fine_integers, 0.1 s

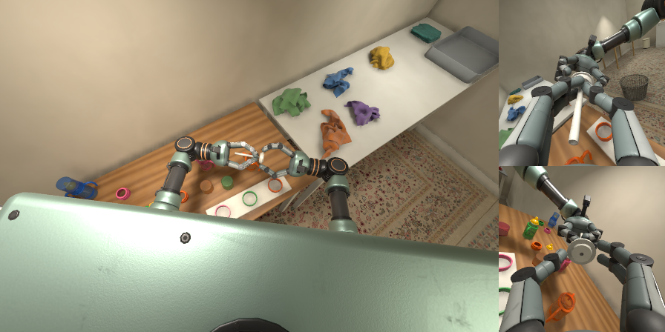R 420 -9 285, 8 100 0, 76 -6 64, 45, tips 0 -31 146, 12 30 147, -12 31 147. L 419 31 290, 0 -100 0, -92 0 -39, 0, tips 0 8 145, 12 -5 145, -12 -9 147. Base. Camera 113 8 874, 42 5 -91, 12 -99 0
42028,-867,28487,-8712,-16907,-17529,4475,0,-3120,14574,1151,3048,14695,-1152,3083,14662,41891,3074,28950,9887,-15041,14953,0,0,789,14544,1151,-458,14504,-1151,-903,14712,0,0,0

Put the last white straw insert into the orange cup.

42028,-411,28438,-8714,-16904,-17522,4018,0,-2759,14566,1152,2675,14688,-1151,2715,14654,41927,3042,28964,9892,-15043,14949,4,0,354,14307,1152,-421,14487,-1151,-217,14424,-4,3,-1
